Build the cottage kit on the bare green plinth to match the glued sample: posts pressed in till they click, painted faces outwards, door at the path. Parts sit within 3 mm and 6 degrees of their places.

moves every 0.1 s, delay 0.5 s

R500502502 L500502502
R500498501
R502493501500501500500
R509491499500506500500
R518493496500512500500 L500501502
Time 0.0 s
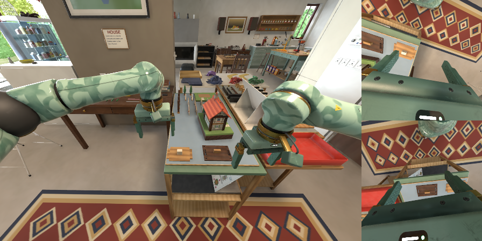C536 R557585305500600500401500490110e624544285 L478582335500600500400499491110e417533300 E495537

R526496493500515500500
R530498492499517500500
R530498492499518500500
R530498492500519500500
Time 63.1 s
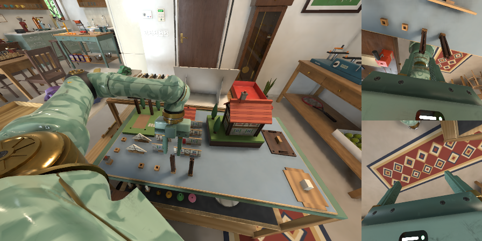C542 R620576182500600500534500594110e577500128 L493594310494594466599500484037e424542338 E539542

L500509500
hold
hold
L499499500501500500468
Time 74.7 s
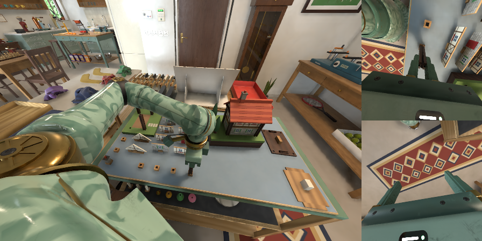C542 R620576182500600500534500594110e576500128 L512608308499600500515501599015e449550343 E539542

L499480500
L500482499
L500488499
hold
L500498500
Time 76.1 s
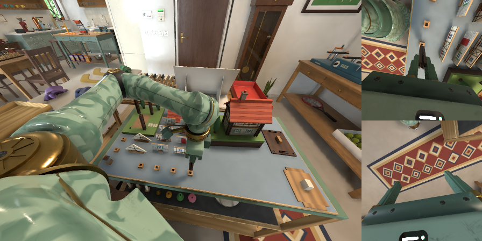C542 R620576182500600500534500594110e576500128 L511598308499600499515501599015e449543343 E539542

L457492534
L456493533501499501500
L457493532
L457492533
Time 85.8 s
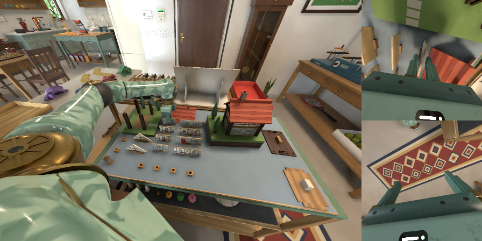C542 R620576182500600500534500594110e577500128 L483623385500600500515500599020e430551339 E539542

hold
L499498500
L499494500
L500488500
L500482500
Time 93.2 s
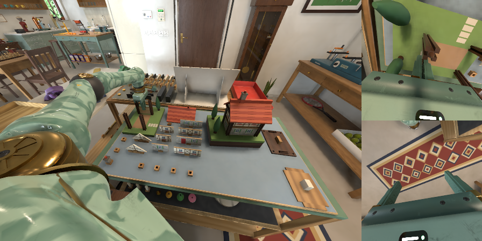C542 R620576182500600500534500594110e577500128 L441617407500600500487500401003e426545338 E539542

L500500500500500500514
L500500500500500500513
hold
hold
L499496499
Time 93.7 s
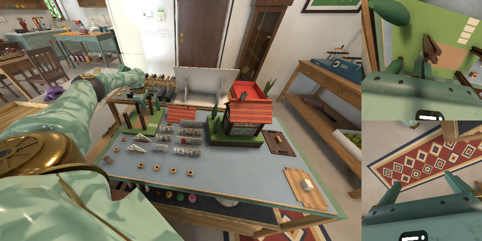C542 R620576182500600500534500594110e577500128 L441618407500600500487500401003e426546339 E539542

L499491499
L500480499e495489499
L501468499500501500500e493484497
L502458496500506500504e489482496
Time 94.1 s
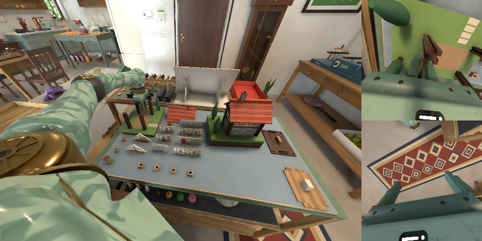C542 R620576182500600500534500594110e577500128 L441618407500600500487500401016e426546338 E539542

L504454490500513500500
L507459483499521500500
L510471478499528500500
L513483475500532500500
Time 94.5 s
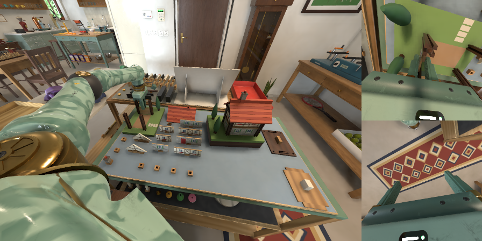C542 R620576182500600500534500594110e577500128 L441612407500600500486500401016e425543338 E539542

L513492474500534500500
L512498474499535501504
L512500474499534500500
L513502474499534500503
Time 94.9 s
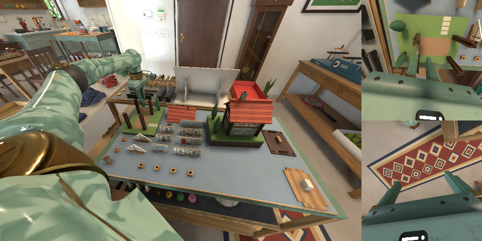C542 R620576182500600500534500594110e577500128 L444595402500600500464500407020e418536335 E539542

L513503473499534500500
L513504473499534500500
L513504474499534500500
L513505474499534500500
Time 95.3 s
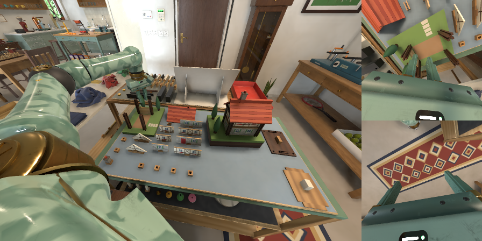C542 R620576182500600500534500594110e577500128 L449591391499600501423500436024e410536330 E539542

L513507474499534500500
L513508474499534500503
L512508474500534500500
L513509474500534500500
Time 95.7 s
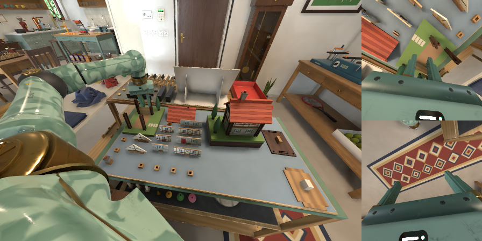C542 R620576182500600500534500594110e577500128 L455593380499600501402500480026e406538327 E539542

L513511474499533500500
L512511475499533500500
L512512474499534500500
L512513474500533500500
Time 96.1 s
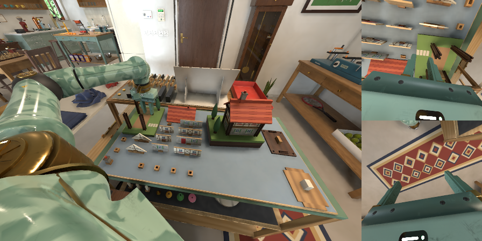C542 R620576182500600500534500594110e577500128 L461596369499600500405499531029e403539325 E539542

L513514474500533500500
L513513474499533500500
L513513474499533500500e504499505
L512513476500532500500e506499505
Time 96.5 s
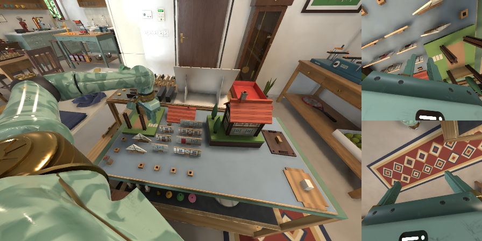C542 R620576182500600500534500594110e577500128 L466600357500600500432499574029e402540324 E539542

L511513478500529500500e505500505
L508514483500522500500
L504513491500512500500
L501509496500505500500
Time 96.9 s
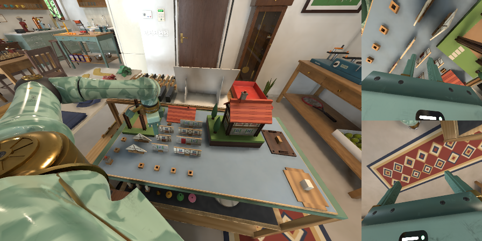C542 R620576182500600500534500594110e577500128 L472606346500600500476500597029e403541325 E539542

L500504499
hold
hold
hold
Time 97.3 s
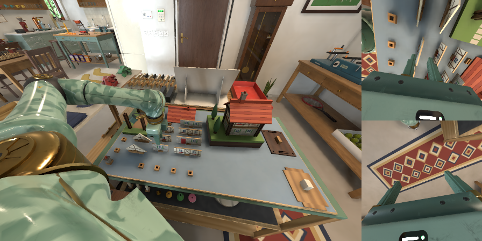C542 R620577182500600500534500594110e577500128 L476613338500600500514500599029e406541327 E539542

L500503499
L500507499500499500494
L500514499
L500517499500500499497
L500515499500500499500
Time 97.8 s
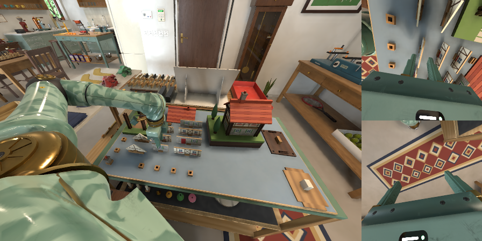C542 R620577182500600500534500594110e577500128 L476614338500600500516500599029e406542328 E539542

L500510500
L499505500
hold
hold
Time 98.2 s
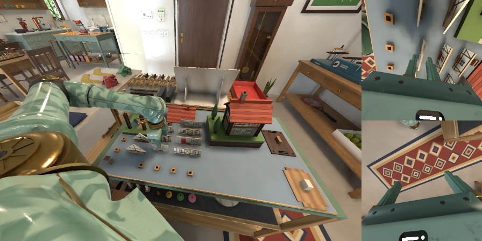C542 R620577182500600500534500594110e577500128 L476619337500600500515500599020e407543328 E539542

L500499499500500500480
hold
hold
hold
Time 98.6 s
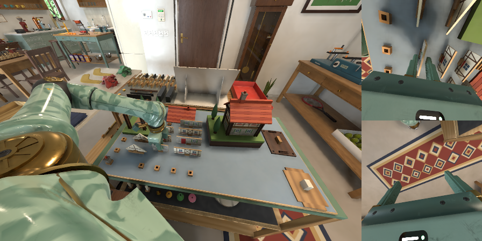C542 R620577182500600500534500594110e577500128 L476623337500600500515500599020e408544329 E539542

hold
L500496500
L500492500
L500485500
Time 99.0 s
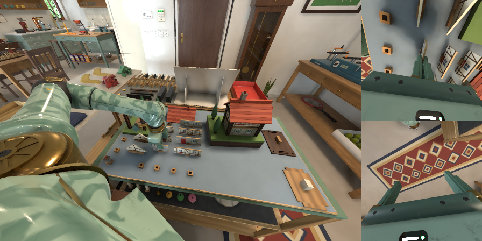C542 R620577182500600500534500594110e577500128 L476623337500600500515500599003e408544329 E539542

L500481500
L500484500
L500489500
hold
L500498500
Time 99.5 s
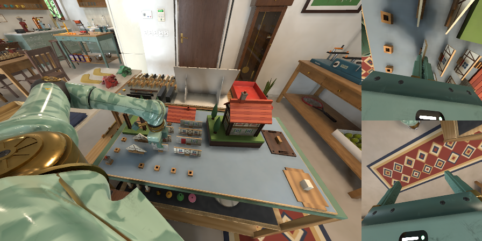C542 R620577182500600500534500594110e577500128 L476620337500600500515500599003e407543328 E539542

hold
hold
L499495500
L497488502
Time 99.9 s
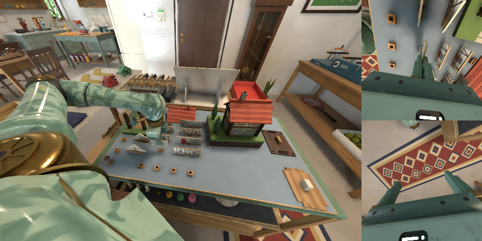C542 R620577182500600500534500594110e577500128 L476614337500600500515500599003e406542327 E539542

L489481509
L481477516
L474473523
L470470526500499501500
L469470527
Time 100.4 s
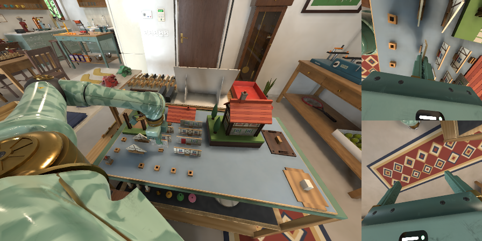C542 R620577182500600500534500594110e577500128 L476613337500600500515500599003e406542327 E539542

L469470527
L468472528
L467474530
L465482531500499500500
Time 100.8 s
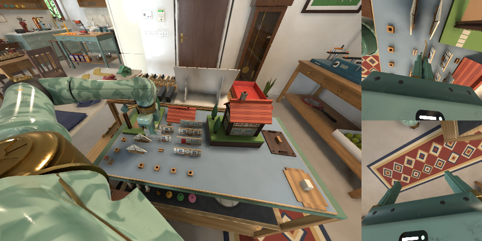C542 R620577182500600500534500594110e577500128 L467602345501600500515500599003e400540322 E539542

L464490531
L468496528500499501500
L475501523
L485506514e501503501
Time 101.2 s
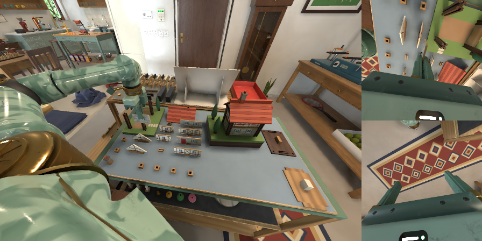C542 R620577182500600500534500594110e577500128 L453589357500600500515500599003e394540316 E539542

L493509506e500504500
L498507502
hold
hold
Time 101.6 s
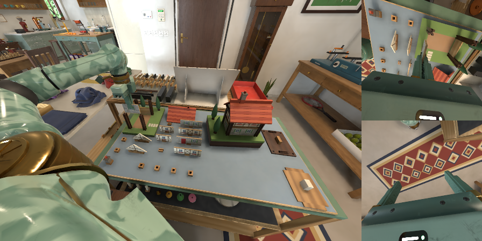C542 R620577182500600500534500594110e577500128 L439585369501600499513501599003e393539314 E539542

hold
hold
hold
L501500500
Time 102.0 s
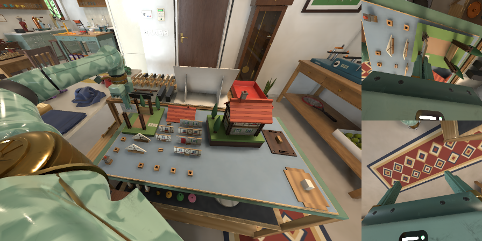C542 R620576182500600500534500594110e576500128 L436587372500600500513500599003e393539314 E539542

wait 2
L500499499
hold
L500500500
L502502500
L503504499
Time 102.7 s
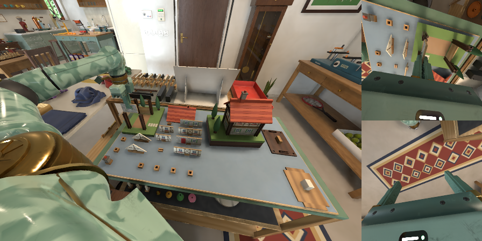C542 R620576182500600500534500594110e576500128 L437588372500600500513500599003e393539315 E539542

L503505499
L501506499
L500506500
L500505500
hold
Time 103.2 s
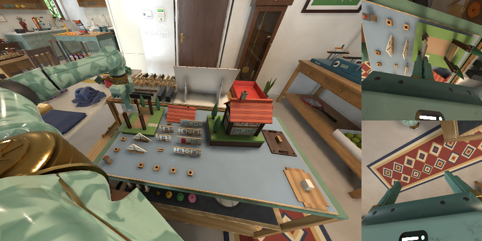C542 R620576182500600500534500594110e576500128 L437588372500600500513500599003e393539315 E539542

hold
hold
L500505500
L500511500
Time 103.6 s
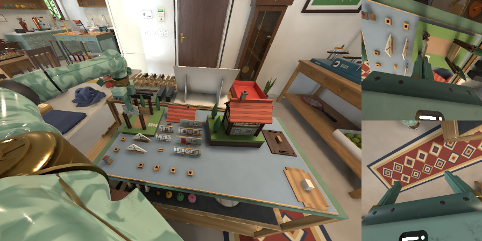C542 R620576182500600500534500594110e576500128 L438590372500600500513500599003e393539315 E539542

L500518500
L500523500
L500525500
L500525500
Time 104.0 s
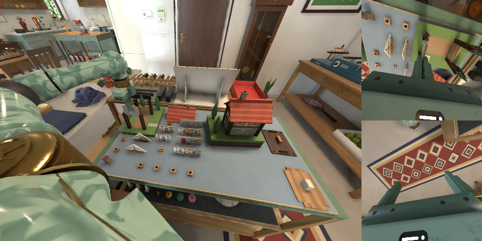C542 R620576182500600500534500594110e576500128 L438591372500600500513500599003e393539315 E539542

L500525500
L500525499
L500523499
L500519500
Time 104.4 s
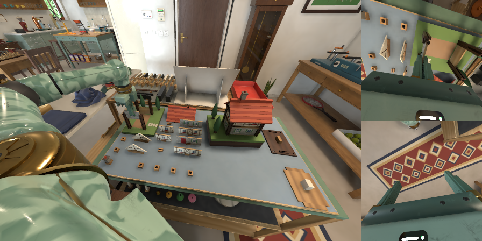C542 R620576182500600500534500594110e576500128 L438600372500600499513501599003e393540315 E539542

L500514500
L500510500
L500506500
L500504500
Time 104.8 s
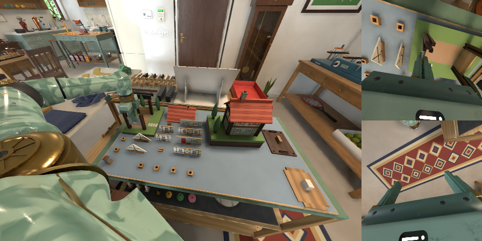C542 R620576182500600500534500594110e576500128 L438611371500600499513501599003e394540316 E539542

L500502499
L500501499
L500501499499501500500
hold
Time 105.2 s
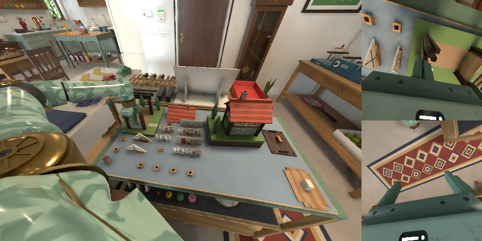C542 R620576182500600500534500594110e576500128 L438617372500600499513501599003e395541317 E539542

hold
L500501499500500500514
L500501499500500500513
hold
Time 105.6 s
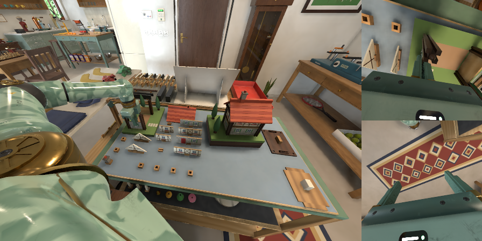C542 R620576182500600500534500594110e576500128 L438617372500600500513500599003e395541317 E539542

hold
L499499500
L500494500
L500487500
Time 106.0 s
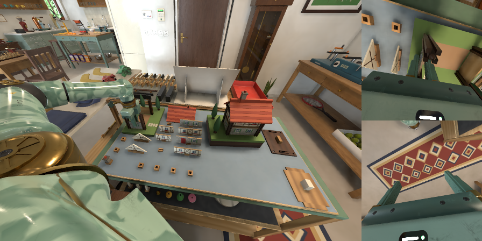C542 R620576182500600500534500594110e576500128 L438618372500600499514501599017e395541317 E539542

L500476500
L500466500
L502457500500499500500
L506454502500498500500
L515461505500496500500
